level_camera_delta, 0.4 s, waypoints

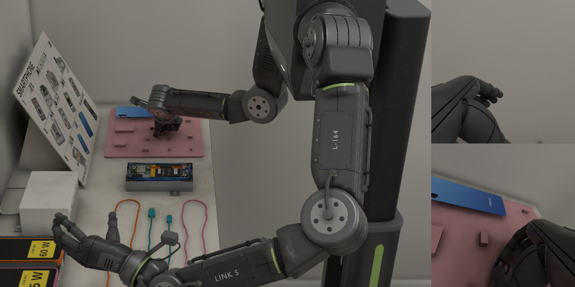R -129 967 1821, -24 96 15, 42 -4 91, 4, tips 15 26 90, 15 49 92, 5 37 55, -8 33 50, -18 33 46. L -203 722 1039, -43 -17 89, 86 23 46, 81, tips 13 10 103, 18 -89 104, 3 -89 105, -11 -90 102, -24 -88 86. Base. Camera 971, 1 48 88, 100 -3 0

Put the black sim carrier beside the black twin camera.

R499474495500500500497t501504498i501495498m500501499r500501498l500501499 L500500500500500500500 B500500500
